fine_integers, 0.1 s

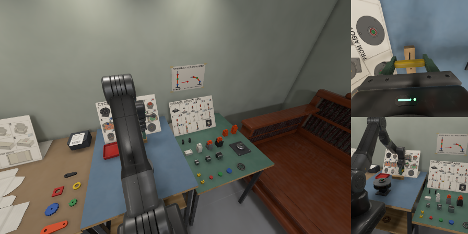R 666 -55 78, 0 0 -100, -100 -1 0, 71. Base. Camera -85 -29 740, 76 -27 -58, -33 -94 0
66593,-5484,7789,22284,-22138,-22,7115,0,0,0

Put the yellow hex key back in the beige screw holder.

66681,-5487,7212,22284,-22131,-11,6136,4,-11,0
